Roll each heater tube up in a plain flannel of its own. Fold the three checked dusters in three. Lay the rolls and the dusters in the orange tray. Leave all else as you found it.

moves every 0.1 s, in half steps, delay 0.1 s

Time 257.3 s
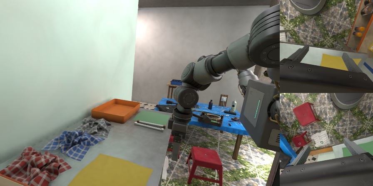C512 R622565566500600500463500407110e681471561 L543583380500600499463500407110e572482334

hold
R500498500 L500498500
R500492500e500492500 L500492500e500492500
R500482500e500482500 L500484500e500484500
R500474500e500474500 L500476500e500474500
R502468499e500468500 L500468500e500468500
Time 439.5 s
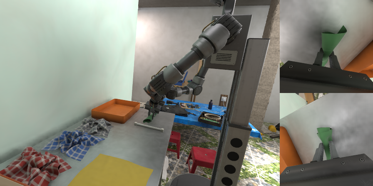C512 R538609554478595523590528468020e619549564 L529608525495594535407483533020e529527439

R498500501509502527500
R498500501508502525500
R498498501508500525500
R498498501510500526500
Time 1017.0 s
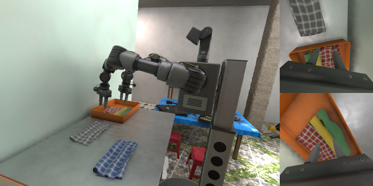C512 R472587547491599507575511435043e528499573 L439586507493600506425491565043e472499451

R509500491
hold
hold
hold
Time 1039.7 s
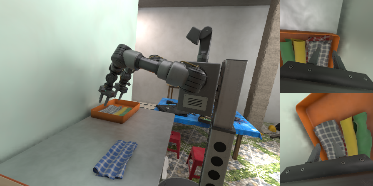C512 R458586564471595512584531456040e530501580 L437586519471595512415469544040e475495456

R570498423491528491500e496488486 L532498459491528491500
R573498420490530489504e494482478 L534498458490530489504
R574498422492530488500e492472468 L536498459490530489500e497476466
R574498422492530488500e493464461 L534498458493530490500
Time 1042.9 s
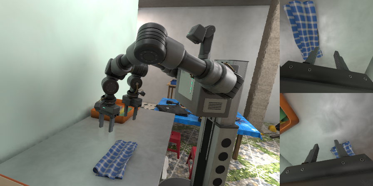C512 R492585455494600503588507454052e489491504 L468585411494600503412493546052e516487369

B500500565
B500500557
B500500547
B500500538
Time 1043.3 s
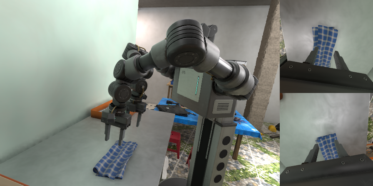C512 R497585434493600502595507471052e486490484 L483585387493600502405493529052e536487355

R499500504 L499500504 B500500527
B500500516
R498500504 L498500504
hold
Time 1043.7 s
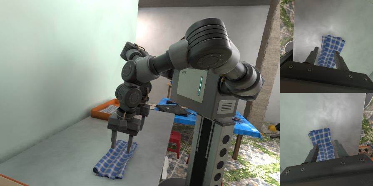C512 R500585427493600502597507478052e485490478 L489585379493600502403493522052e543487352

hold
hold
hold
R502510501 L500510500
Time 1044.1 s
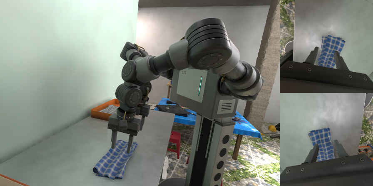C512 R500585428493600502597507478052e485490478 L489585379493600502403493522052e542487352

R501522503 L499522502
R503538503 L501538503
R504550502 L499550502
R506560502501500498500 L499560502
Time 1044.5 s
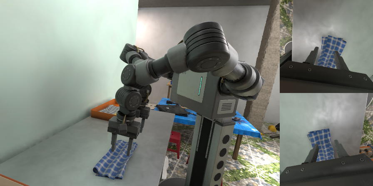C512 R500590428493600502597507478052e484494477 L489590379493600502403493522052e541490352

R506560502499500497504 L499560502500500500504e486556496
R503554503 L501554503e489554495
R501548503 L502548501
R502538501 L500538500500500500500
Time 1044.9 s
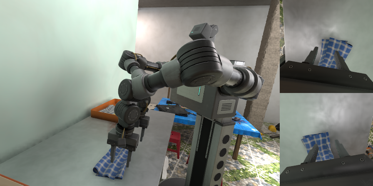C512 R501603429494600501597506477056e483505476 L489603380494600502403494523056e538502351

R502530501 L500530500
R500524500 L499522502
R502520501 L500520500
R502516501 L500516500
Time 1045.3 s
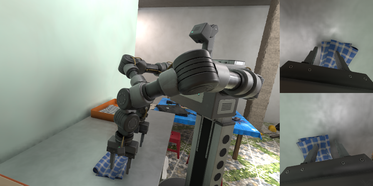C512 R501610429494600501597506477056e483510475 L489610380494600502403494523056e537507352

R500512500 L502512501
R500508500 L499508502
R500506500 L499506502
hold
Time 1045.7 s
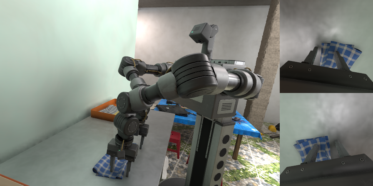C512 R502612429494600501597506477056e483511474 L489612380494600502403494523056e536508352

hold
hold
R500504500500500500496 L500502500500500500496
R500504500500500500493 L500502500500500500493
R497504501501502503493
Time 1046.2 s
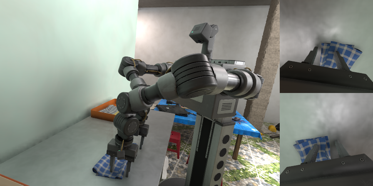C512 R502612428494600501597506477050e483511474 L489612380494600501403494523055e536508352

R495502502501502503493e504494495 L496502500501500503493
R493504501 L495502502
R493502501500500500496 L493502501499500502495
R490502502499500502500 L490502502
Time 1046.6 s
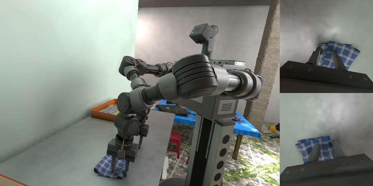C512 R501612429493600502597507477038e483511474 L488612380493600501403493523038e536509352

R490504502501500503496 L491502501501500503496
R492502503501500503500 L493502501
R493502501501500503496 L494502499501500503496
L493502501
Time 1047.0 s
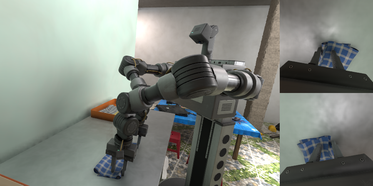C512 R500612429491600502597509477031e483510474 L487612380492600502403491523031e536509352

R495502502499500502495 L493502501501500503496
R495502502501500503500
R495504502501500503497 L496502500501500503496
R496504500 L496502500
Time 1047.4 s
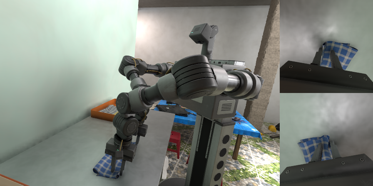C512 R499612429490599502597511477024e484510474 L486612381490599503403489523023e537509352

R496502500501500503495 L496502500499500502496
R495502502 L496502500501500503500
R497504503501500503496 L496502500501500503496
R495504502 L496502500501500503500
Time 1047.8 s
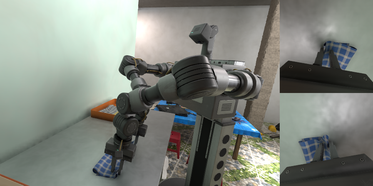C512 R498612430488599503597512477016e484510473 L485612381488599503403488523016e537509352

R497504501500500500496 L496502500499500502495
R495504502500500500500 L494502499
R495504502500500500496 L494502499500500500497
R495504502 L496502500
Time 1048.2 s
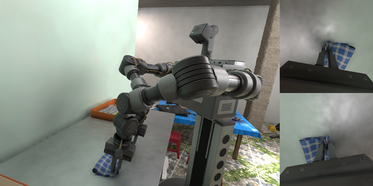C512 R497612430487599503596513477008e484510473 L484612381487599503404487523010e537509352

R496504500500500500497 L496504498500500500497
R495504502 L494504499
R495506502500500500497 L494506499500500500497
hold
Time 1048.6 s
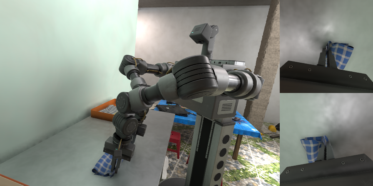C512 R496611430487599503596514477003e484509474 L483611381486599503404486523006e537509352

R496504500 L498508499
hold
R497504501 L498506499
R497502501
L498506499
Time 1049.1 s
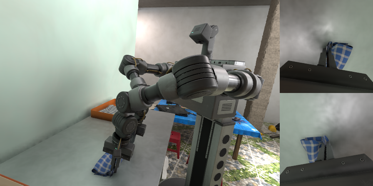C512 R496611430486599503596514477003e484509474 L483611381486599503404486523005e537509352

R497502501
hold
hold
R497498501 L498502499
R497492501 L498498499
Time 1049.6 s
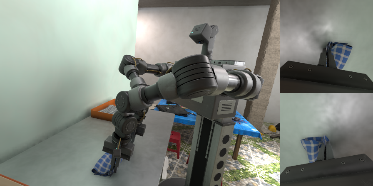C512 R496611430487599503596514477003e483509474 L483611381486599503404486523005e537509352

R497486501501500498500 L500490500
R496480500 L500482500499500497500
R496474500499500497500 L500476500
R495472502499500497500 L499474502499500497500e496478509
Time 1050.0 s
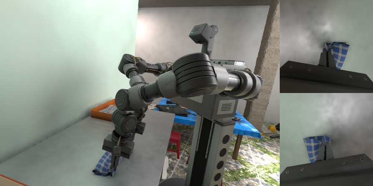C512 R495608430487599503597513477003e483506476 L482608381487599503404487523004e537506352

R495474502 L499474502499500497500e495476511
R496476500501500498500 L497476501499500497500
R498482499 L500482500
R498488499499500497500 L500488500
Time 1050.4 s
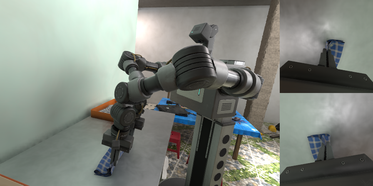C512 R494603430489599503597511477003e482503477 L482603382489599502403489523004e536503354

L500494500
hold
R500500500
hold
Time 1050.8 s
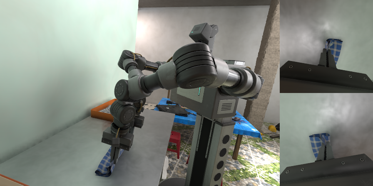C512 R493601430490599502597510477003e482502478 L482601382489599503403489523004e536502354

hold
hold
R499490502 L497492501
R497480503 L495480502501500498500
R493468506 L491466505
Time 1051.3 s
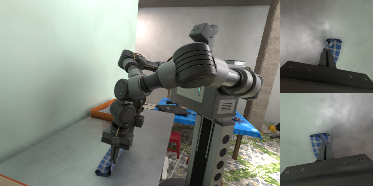C512 R493600430490599502597510477003e482502478 L482600382489599503403489523004e536501354

R491458507e501464513 L490458509
R490452509e502458516 L490452509498500499500
R486450507501500498500 L492450508
R482452507501496498500 L493452506498496499500
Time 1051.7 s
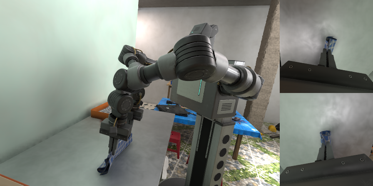C512 R491590432490600502597510477003e482493482 L479590383490599502403490523004e536494357

R476454509501492498500 L496454505501490498500
R471454512500486500500 L497454507501484498500
R467456512498480499500 L499456508499480497500
R463458515499478497500 L500458511499478497500
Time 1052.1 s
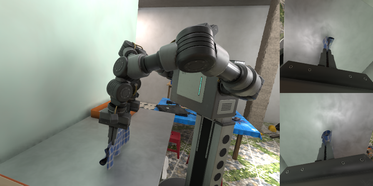C512 R486581434491600502598509485003e481488486 L479581384491600502401491515004e537490358

R463462515501478498500 L500462511501478498500
R464468513501478498500 L498468510501480498500
R466474509500480500500 L498472510501480498500
R466476509500482500500 L500476511499480497500
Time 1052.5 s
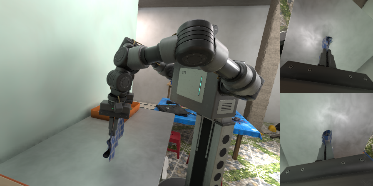C512 R477573437492600500600508503003e480482494 L478573387492600500400492497004e537486361

R465478511501480498500 L499478513498480499500e497484516
R463480510501480498500 L498480514500480500500e495486517
R464484508500480500500 L498484514501482498500e496490514
R465486507500480500500 L499486513501482498500
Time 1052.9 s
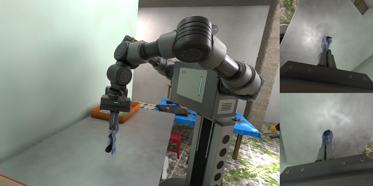C512 R469569439493600499598507517003e480479497 L478569390494600499402493483004e536483364

R465488507501480498500 L499488513501480498500
R464490508501480498500e505490504 L497490516501478498500
R462492508501478498500 L497494518501478498500e493492521
R460492507500476500500 L498494521501476498500e493486525
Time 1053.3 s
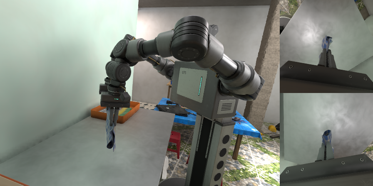C512 R461567440495600499595505532003e481477498 L477567393495600498405495468004e535482368

R458492506500476500500 L497492523501476498500e492490523
R461494505501478498500 L497494523501478498500e492498518
R464496502501480498500 L497496518501480498500
R473498502500484500500 L496498514501484498500
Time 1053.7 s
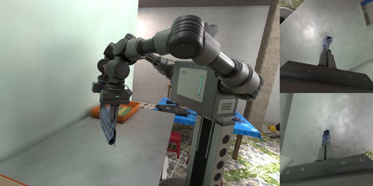C512 R453565441497600498588504547003e481477497 L477565397497600498412496453004e533481372

R482498501500490500500 L499498508500490500500
L500498504
R500498500500498500500 L501498503500498500500
R500500500
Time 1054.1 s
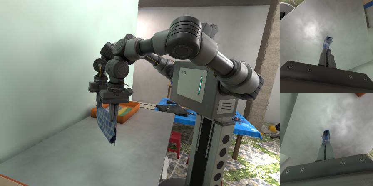C512 R451565441497600498586504551003e481477497 L476565399497600498414496449004e532481373

L500500500
hold
hold
hold
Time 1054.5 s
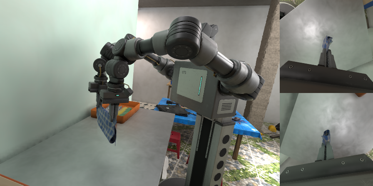C512 R450565441497600498586504552003e481477497 L476565399497600498414497448004e532481373

hold
hold
hold
hold
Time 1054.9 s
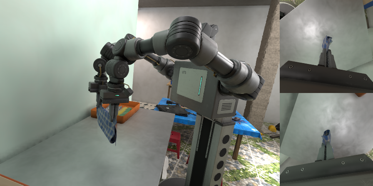C512 R450565441497600498586504551003e481477497 L476565399497600498414497449004e532481373

hold
hold
B500500498
B500500491
B500500480
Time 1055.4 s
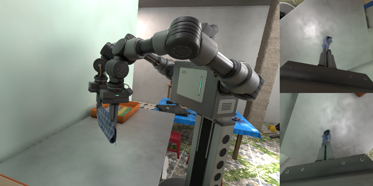C512 R450565442497600498586504551003e481477497 L476565399497600498414497449004e532481373

B500500468
R500500506 B500500458
L498500506 B500500448
B500500440
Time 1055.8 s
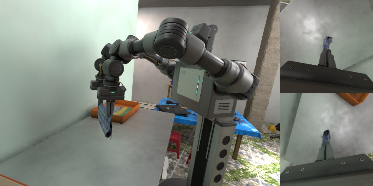C512 R448565461497600499591504540003e485477512 L468565415497600499409497460004e520481383

R499498502 B500500433
B500500428
R502498502 L502498502 B500500424
R502500502500502500500 B500500421
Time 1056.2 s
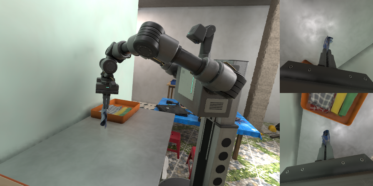C512 R448565490497600499597504523003e492477530 L459565441497600499403497477004e507481397

L502498502500502500500 B500500419
B500500419
B500500423
B500500426
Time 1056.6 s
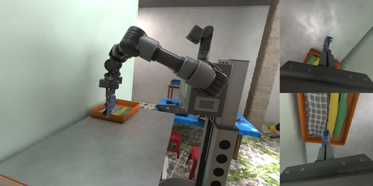C512 R456565527497600500600503499003e508477555 L456565477497600500400497501004e492481422

B500500432
L500500498 B500500439
B500500447
R499498498 B500500457
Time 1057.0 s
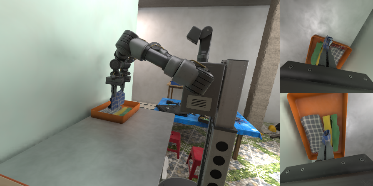C512 R471565557497600501597504478003e531477575 L460565508497600501403497523004e483481451

R499498496 L500500496 B500500467
B500500477
B500500489
R498500496 L498498496
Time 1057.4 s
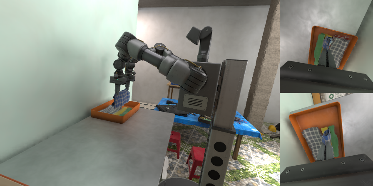C512 R477565566497600501596504471003e538477580 L462565518497600501404497529004e481481459

hold
L499500498
hold
hold
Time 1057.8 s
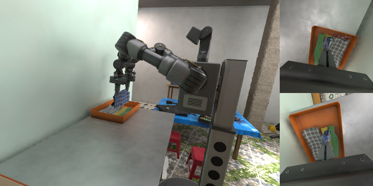C512 R476565565497600501596503471003e538477580 L462565517497600501404497529004e481481459

hold
hold
hold
hold
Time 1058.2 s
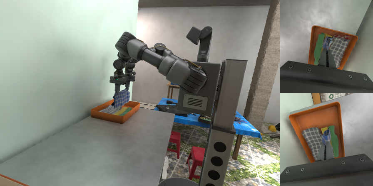C512 R476565565497600501596504471003e538477580 L462565517497600501404497529004e481481459

R505504502499500498500 L505504502499500498500
R511512504 L509512505
R514520507498500496500 L514520507498500496500
R517526508497500495500 L517524508499500494500
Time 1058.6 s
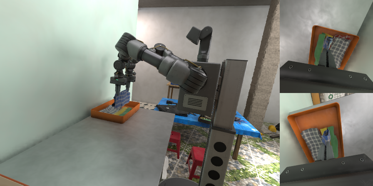C512 R478567566498600501596502471003e538478581 L463567518498600500404498529004e481482460

R516528506499500494500 L514528507499500494500
R511528504500502496500 L511528504
R502528504 L502528504499500498500
R493526503499500498500 L493526503
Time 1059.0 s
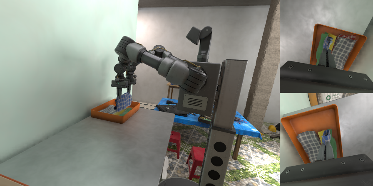C512 R481573567501600500596499470003e537481582 L466573519501600500404501529004e480486462

R486524504 L486526504
R483524506 L482524504
R480522505501500502500 L481522507
R478520506e487530495 L479520507
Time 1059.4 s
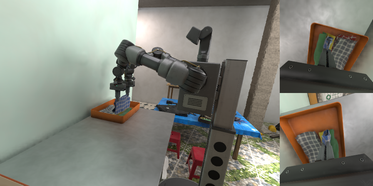C512 R477579568502600500596498471003e534487581 L462579520502600500404502529004e480491464

R477518508502500504500 L477516506502500504500
R474516510 L473514508
R471516509502500504500 L471516509502500504500
R470516507502500504500 L473516508500502504500
